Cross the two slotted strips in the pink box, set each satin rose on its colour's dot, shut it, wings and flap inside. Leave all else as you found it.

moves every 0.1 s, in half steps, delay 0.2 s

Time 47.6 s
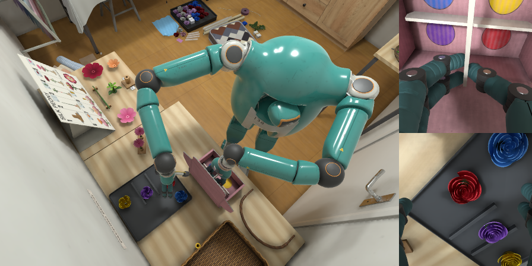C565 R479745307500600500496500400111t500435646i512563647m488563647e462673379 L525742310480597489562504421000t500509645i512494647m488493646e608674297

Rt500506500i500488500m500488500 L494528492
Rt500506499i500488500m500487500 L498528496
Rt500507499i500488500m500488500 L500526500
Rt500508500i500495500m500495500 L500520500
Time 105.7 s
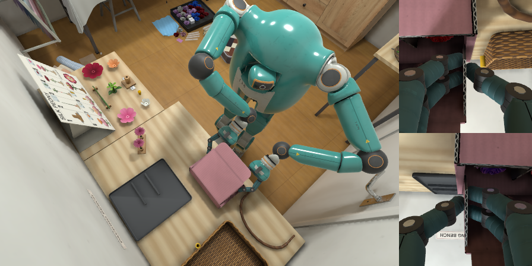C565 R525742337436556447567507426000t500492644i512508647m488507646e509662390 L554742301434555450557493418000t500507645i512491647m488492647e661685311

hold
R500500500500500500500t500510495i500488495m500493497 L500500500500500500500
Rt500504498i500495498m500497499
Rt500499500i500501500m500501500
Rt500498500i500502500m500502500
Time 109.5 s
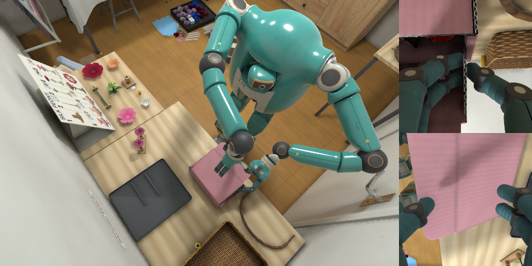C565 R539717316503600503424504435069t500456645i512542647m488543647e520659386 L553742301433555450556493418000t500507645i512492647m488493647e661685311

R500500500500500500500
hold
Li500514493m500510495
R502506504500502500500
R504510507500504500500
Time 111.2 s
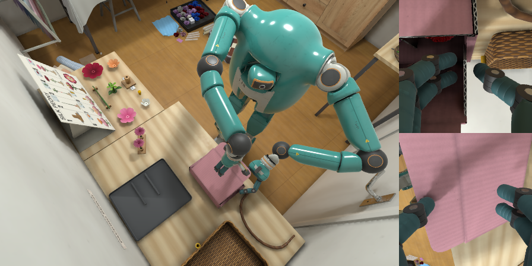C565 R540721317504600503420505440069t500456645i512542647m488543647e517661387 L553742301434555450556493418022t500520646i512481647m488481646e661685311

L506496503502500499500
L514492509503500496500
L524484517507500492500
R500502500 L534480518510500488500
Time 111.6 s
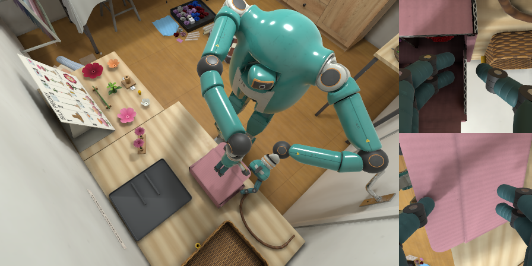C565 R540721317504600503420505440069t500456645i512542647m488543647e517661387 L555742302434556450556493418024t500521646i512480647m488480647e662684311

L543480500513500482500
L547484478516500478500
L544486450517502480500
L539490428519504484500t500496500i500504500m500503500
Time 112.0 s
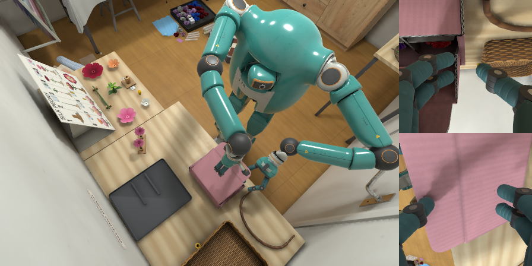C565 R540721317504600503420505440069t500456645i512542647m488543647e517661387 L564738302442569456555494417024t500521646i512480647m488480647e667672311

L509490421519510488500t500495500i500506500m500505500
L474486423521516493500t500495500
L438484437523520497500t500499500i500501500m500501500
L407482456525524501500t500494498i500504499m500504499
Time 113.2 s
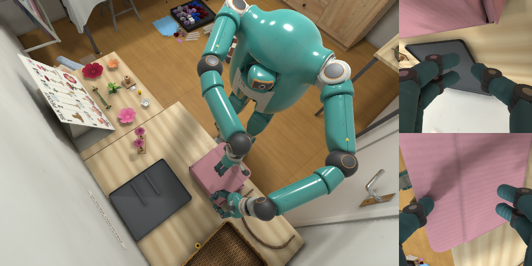C565 R540721317504600503420505440070t500456645i512542647m488543647e517661387 L523738286445579527507537408012t500515645i512486647m488486646e620679306

L489544513513514503500
L501540506505508502500
L506530503
L504520500
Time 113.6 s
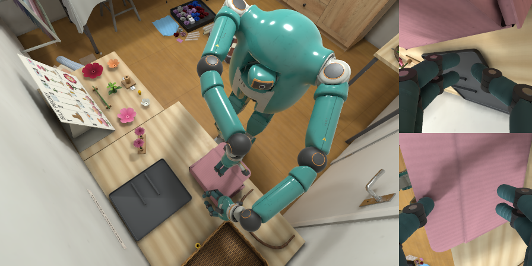C565 R540721317504600503420505440070t500456645i512542647m488543647e517661387 L519747289447574542495546412012t500515645i512486647m488486646e606687312

L502514499
hold
hold
R506512503t500501500
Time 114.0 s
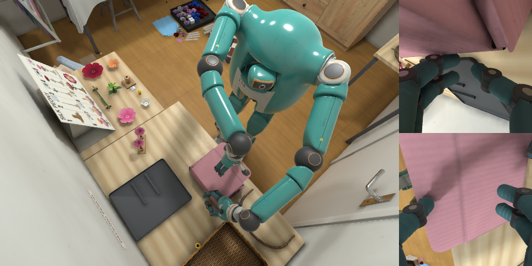C565 R540721317504600503420505440070t500456645i512542647m488543647e517661387 L519750289447574541495546411012t500515645i512486647m488486646e605689312

R511526508
R515542512e490516503
R519552515e490520503
R518558513
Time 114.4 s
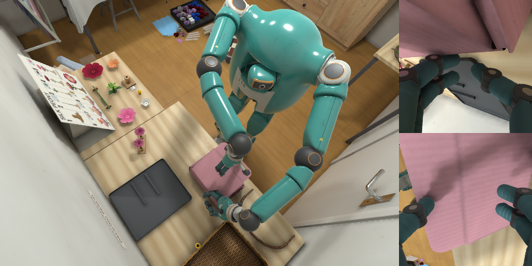C565 R542726319504600503420506440069t500456645i512542647m488543647e516663387 L519750289448574541496546411012t500515645i512486647m488486646e605689312

R515560512498500501500
R512558510496498505500
R510554506493500508500
R507544505488500515500t500499501
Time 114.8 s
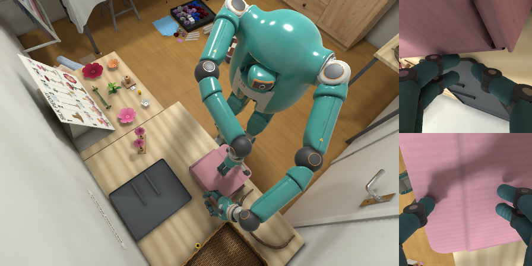C565 R545739321503600502420504440069t500456645i512542647m488543647e515670388 L519750289448574541496546411012t500515645i512486647m488486646e606689312

R505532504482500523500
R501522502479500529500
R500518500479500529500e511482494
R497516499482500525500t500501500 Li500500499
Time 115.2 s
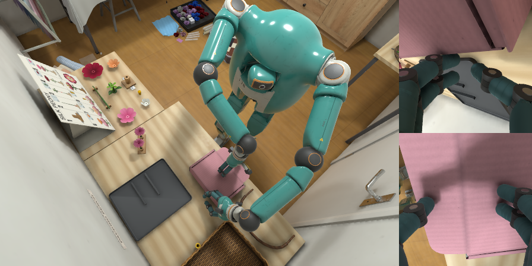C565 R546746322487599490421484441071t500454646i512542647m488543647e514671388 L519750289447574541496546411012t500515645i512486647m488486646e606689312

R496512497486500521500t500496500i500506500m500506500
R496510497493500513500t500486499i500514500m500514500
R497506499497500506500t500480499i500516500m500516500
R501504502t500480498 L499500498500500500500
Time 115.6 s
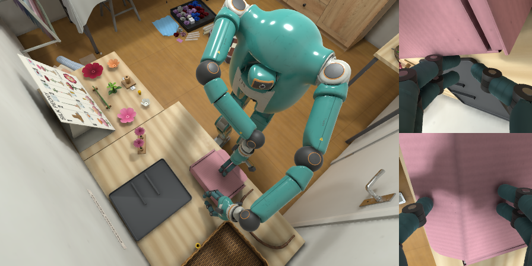C565 R546748321474595480424467443079t500451646i512547647m488548647e517669387 L519750289447574541496546411011t500515646i512486646m488486646e605689312

R501504502t500486498 Li500499501
R501504502 L500500500
R503502501t500501500
R504502503t500507502
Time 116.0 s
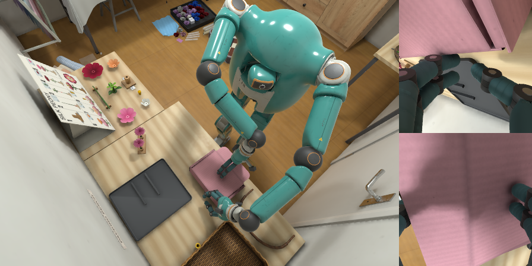C565 R546749322473594480425466443111t500431644i512559647m488559647e517669387 L519750289448574541496546411012t500515646i512486646m488486646e605689312

R505502504t500508502 L500500500
R506502503500500500500t500506501
R506502503i500499500m500499500
R506502503500500500500
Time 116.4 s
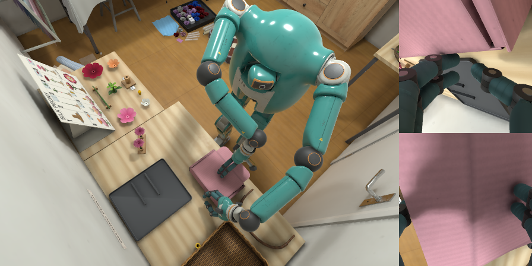C565 R547749323472594479425465444105t500438646i512560647m488561647e517669387 L519750289448574541496546411012t500515646i512486647m488486646e605689312

R505502504498500501500i500498500m500498500
R504500503495500507500
R500494500492500511500m500497500
R499488498492500511500m500499500
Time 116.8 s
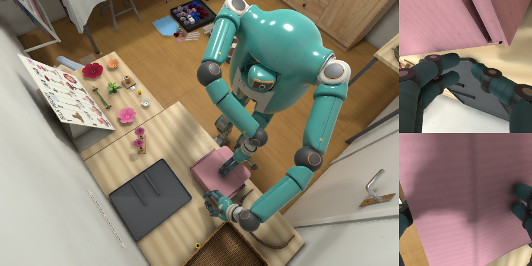C565 R548749323470593477426462444103t500440645i512560646m488560646e518669387 L519750289448574541496546411012t500515646i512486647m488486646e605689312

R496486497494500510500
R497490499497500506500
hold
hold
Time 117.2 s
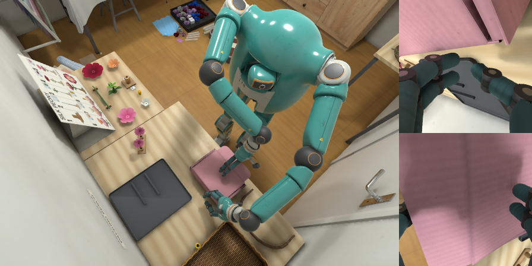C565 R548747323464589473429455446102t500440645i512559646m488559646e519667386 L519750289447574541496546411012t500515646i512486647m488486646e605689312

hold
R501510502494500505500
R502520504489500514500t500504500i500495500m500495500
R503528505487498518500t500505500
R503530505485498519500i500499500m500499500
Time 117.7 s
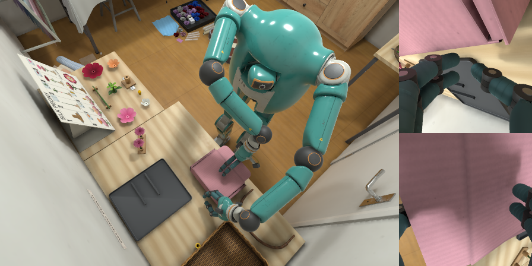C565 R548748323461587470430451448102t500440645i512559646m488559646e521667386 L519750289447574541496546411012t500515646i512486647m488486646e605689312

R501520502491500514500t500503500
R499506498497500506500t500502500
R496498497t500502500e504492498
R496496497t500502500
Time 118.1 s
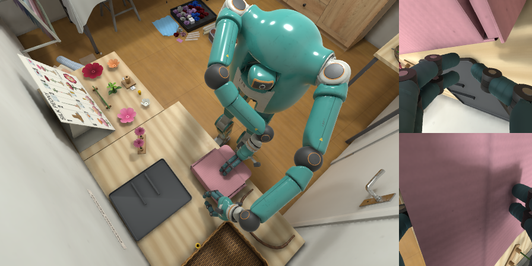C565 R548752323451579463437439452097t500444645i512559646m488558646e525670385 L519750289448574541496546411012t500515646i512486647m488486646e605689312

R496496497t500502500
R496498497t500502500
R495498494
R492496493501500497500
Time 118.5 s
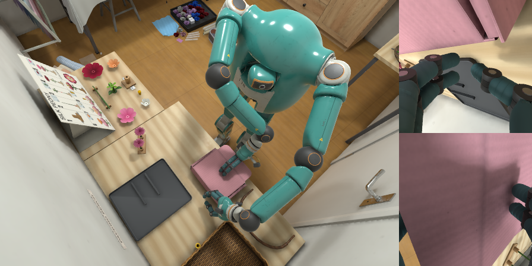C565 R547751323451579463438438452095t500446645i512558646m488558646e525669385 L519750289447574541496546411012t500515646i512486647m488486646e605689312

R489484492506500490500t500501500
R486474491511500483500t500497500i500498500m500498500
R486462489518500477500t500503501i500494501m500494501
R488458490524500472500t500503501
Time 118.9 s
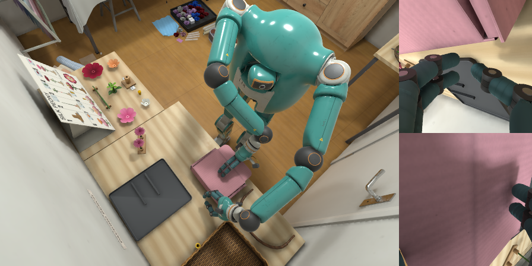C565 R545749321455582465434443450093t500447645i512558646m488558646e521667386 L519750289447574541496546411012t500515646i512486647m488486646e605689312

R488458490523500470500i500495501m500495501
R486464491520500474500t500503500i500497500m500496500
R486476489511500486500i500498500
R485490488501500497500t500503500i500498500
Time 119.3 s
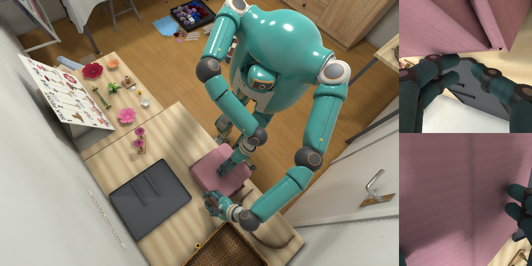C565 R543740320473594480425466443086t500449646i512553647m488553647e514664388 L519750289447574541496546411012t500515646i512486647m488486646e605689312

R482502487495502507500t500503500i500497500m500497500
R478508484490502512500e507494496
R477514482489500514500t500503500
R474516480489500517500t500498500i500500499m500501500 Li500495502
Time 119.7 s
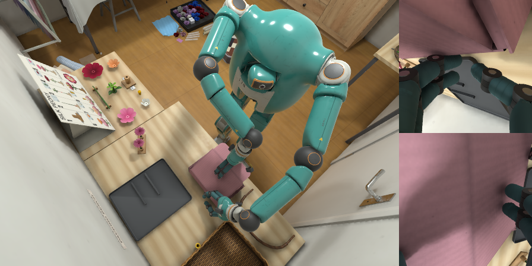C565 R540738318474595480425468443082t500451646i512550647m488550647e514663388 L519749289447574541496546411010t500515646i512490645m488486646e605688312

R470520477489502514500 Li500492503
R465524475493502508500t500498500 Li500490503
R465524475499502503500 Li500488504
R467524476502502499500t500506501m500499500 Li500488504
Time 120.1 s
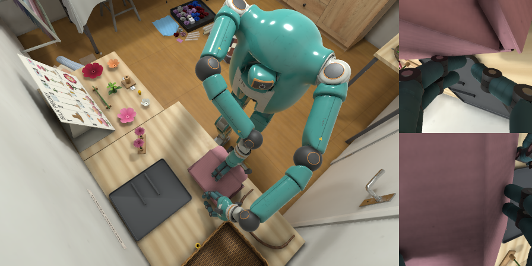C565 R536741314466590473429457445088t500445645i512550646m488551647e516665387 L519749289447574541496546411008t500515646i512492645m488486646e605688312

R468524478501502497500t500511502i500499501m500498500 Li500486504
R472526481501502497500t500516503 Li500485504
R473526482t500521504i500498501 Li500484504
R479524486t500520503i500495500m500496500 Li500483504
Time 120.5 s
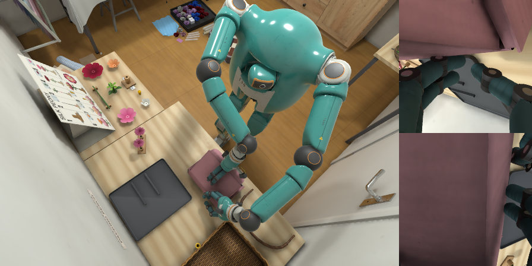C565 R532743311470592476427462443101t500434643i512551646m488552647e516668387 L519749289447574541496546411009t500515646i512492645m488486646e605688313

R486518491490504512500t500526503i500490500m500491500 Li500482504
R493512499488504515500t500523503 Li500481505
R503500505487504518500t500507502i500497501m500497501 Li500480505
R513490511487504518500t500498500i500502500m500501500
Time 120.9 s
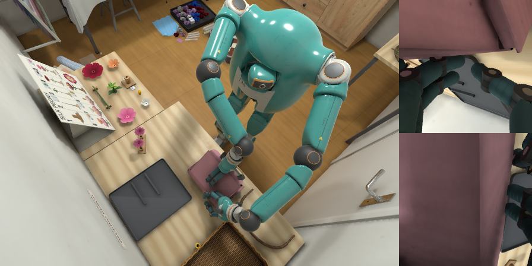C565 R532743311472593477427464442102t500433642i512551646m488552646e515668387 L519749288447574541496546411009t500515646i512490645m488486646e604688313

R518480513492504511500t500494499i500504500m500503500e504472498 Li500481505
R519470515500502500500t500495499m500504500 Li500486503
R519464515505502493500 Li500493501
R519464515508502489500 Li500498500
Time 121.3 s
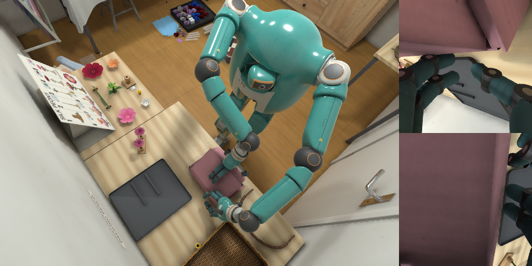C565 R535740314466590474428457445104t500431642i512553647m488552646e515663387 L519750289448574541496546411017t500515646i512476649m488486646e605689312

R525464518503500496500 Li500502500
R527464522497500506500t500503501i500501500m500502500 Li500505499
R524468517494500510500t500508502 Li500508499
R518480513495500507500t500511503m500501500 Li500510498
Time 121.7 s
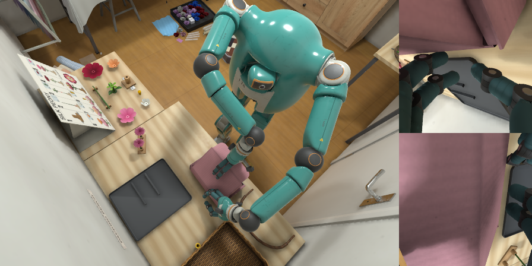C565 R540732318470592476427462444108t500429642i512555646m488554647e514657388 L519750289448574541496546411018t500515646i512474650m488486646e606689312

R508492507497500504500t500510502 Li500509498
R501498502t500507502
Rt500504501
R502502499500500500500
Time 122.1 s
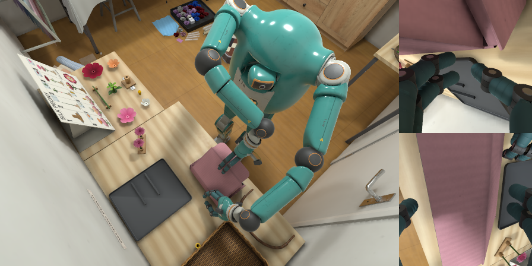C565 R543728320465590473429456445098t500440645i512555647m488556647e515655388 L519750289447574541496546411013t500515646i512484648m488486646e606689312

R503500501t500503500i500496500m500496500
R505488502501502497500t500511500i500488500m500488500
R507474501504502495500t500511500
R508462503509502491500t500510500i500495500m500495500e502478504
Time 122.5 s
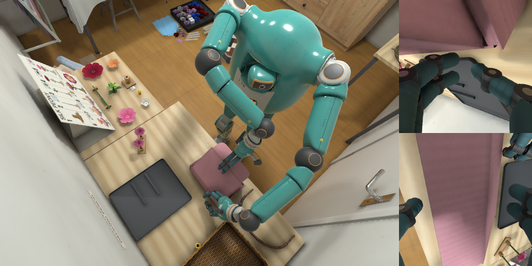C565 R544727320465590474428456446093t500443645i512554647m488554647e515654388 L519750289447574541496546411012t500515646i512485647m488486646e606689312

R508456503511504486500t500503500
R498464496511502483500t500502501i500494500m500494500
R488480490514500479500t500496500i500498500m500497500
R479490486514500479500t500502500i500498500
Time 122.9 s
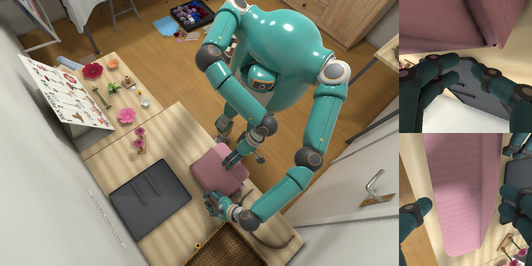C565 R546718321473594480424466445075t500453645i512546647m488546647e514651389 L519749289447574541496546411012t500515646i512485647m488486646e605689312

R478500484513500482500t500505500i500496500m500496500
R482508487511500487500t500517498i500488499m500488499
R488512490507500492500t500502500i500498500m500498500
R492520493503500494500i500504500m500504500
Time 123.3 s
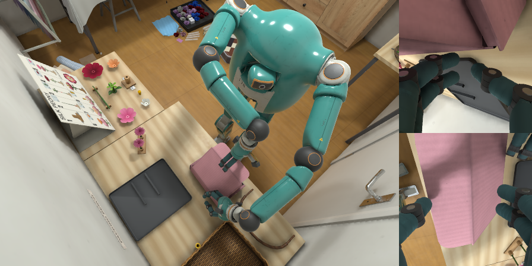C565 R542717318487599490420483442068t500456646i512541647m488541647e513654388 L519750289447574541496546411012t500515646i512485647m488486646e605689312

R495528496503500496500
R497536499
R498542501497500504500m500502500
R497544499494500505500
